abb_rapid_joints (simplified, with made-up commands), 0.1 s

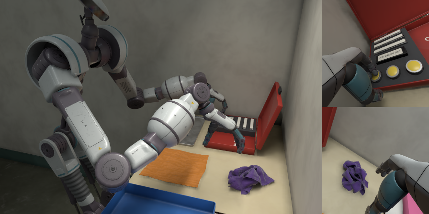R joints 65 25 -51 112 23 -98 55, 694 -16 209, 0 0 -100, 100 0 0, 119, tips 21 -14 152, 30 130 154, 6 130 155. L joints 16 36 26 100 34 -73 3, 580 650 68, 1 1 -100, -95 -31 -1, 43, tips 21 -26 153, 30 -89 154, 6 -90 154. Torso joints 511. Base. Camera 785 -1063 802, -30 87 -38, 94 33 0
T_ROB_R: MoveAbsJ [64.7,25.2,-50.7,112.5,23.1,-97.7,54.9], v10, fine, tool0;
T_ROB_R: g_MoveTo 119.0;
T_ROB_R: Set_thumb [21.3,-13.5,151.9];
T_ROB_R: Set_index [30.0,129.6,153.6];
T_ROB_R: Set_middle [5.7,130.2,154.5];
T_ROB_L: MoveAbsJ [15.7,35.7,26.0,100.5,33.7,-73.4,2.8], v10, fine, tool0;
T_ROB_L: g_MoveTo 43.0;
T_ROB_L: Set_thumb [21.3,-26.0,153.2];
T_ROB_L: Set_index [29.7,-89.1,154.3];
T_ROB_L: Set_middle [6.1,-89.8,154.3];
Set_torso [511.3];
Set_base [0.0,0.0,0.0];

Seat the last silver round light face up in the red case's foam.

T_ROB_R: MoveAbsJ [64.7,25.1,-50.8,112.4,23.1,-97.7,54.8], v10, fine, tool0;
T_ROB_L: MoveAbsJ [15.7,35.5,25.7,99.8,33.6,-72.9,2.6], v40, fine, tool0;
T_ROB_L: Set_thumb [20.7,-26.2,153.2];
T_ROB_L: Set_index [29.8,-89.3,154.1];
T_ROB_L: Set_middle [6.1,-90.0,154.4];
